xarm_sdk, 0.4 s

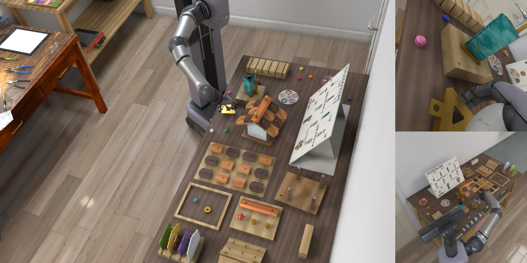R 518 -374 34, -1 -4 -100, 32 95 -4, 59, tips 15 6 106, 18 79 107, 2 78 106, -8 34 56. Base. Camera 1560 -1228 1527, -54 34 -77, 66 74 -13
arm.set_servo_cartesian([517.6, -373.9, 34.4, -177.4, 0.0, 161.4])
arm.set_gripper_position(627)
arm.move_thumb(15.5, 6.5, 106.0)
arm.move_index(18.5, 78.8, 106.6)
arm.move_middle(2.4, 78.3, 105.7)
arm.move_ring(-8.4, 33.6, 55.5)
base.move(0.0, 0.0, 0.0)

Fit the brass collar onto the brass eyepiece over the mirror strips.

arm.set_servo_cartesian([517.5, -373.6, 45.6, -177.4, 0.0, 161.5])
arm.set_gripper_position(470)
arm.move_thumb(15.3, 19.7, 106.0)
arm.move_index(18.5, 71.8, 107.4)
arm.move_middle(2.3, 72.9, 105.3)
arm.move_ring(-8.4, 33.6, 55.6)
base.move(0.1, 0.1, 0.0)
